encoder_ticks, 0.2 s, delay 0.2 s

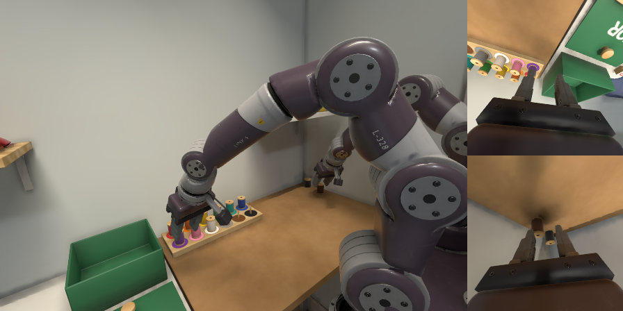R joints 5 -8 44 102 -52 15 68, 478 -270 867, 51 -24 -83, 43 90 -1, 41. L joints 33 -11 29 105 20 32 -37, 413 374 942, 46 9 -88, -18 98 1, 41. Torso joints 543. Base. Camera -58 519 1246, 81 -52 -25, -55 -83 -7
2106,1956,2552,3210,1459,2214,2818,41,2427,1928,2383,3240,2271,2411,1623,41,543,0,0,2048

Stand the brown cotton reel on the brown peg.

2142,1967,2558,3199,1454,2204,2813,41,2427,1928,2382,3240,2270,2410,1624,41,543,0,0,2048
